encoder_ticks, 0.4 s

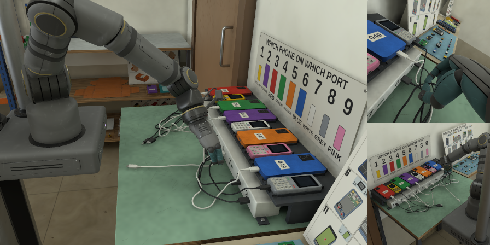R joints 69 39 62 119 83 -58 -33, 477 -193 76, 34 1 -94, 2 -100 0, 0, tips 15 28 90, 16 41 91, 5 38 53. Torso joints 565. Base. Camera 297 -776 502, 14 88 -46, 99 -15 1
2831,2495,2752,3404,2991,1385,1670,0,15,28,90,16,41,91,5,38,53,565,0,0,2048

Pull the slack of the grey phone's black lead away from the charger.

2905,2471,2781,3396,3015,1417,1603,0,16,38,86,18,32,85,5,37,53,565,0,0,2048
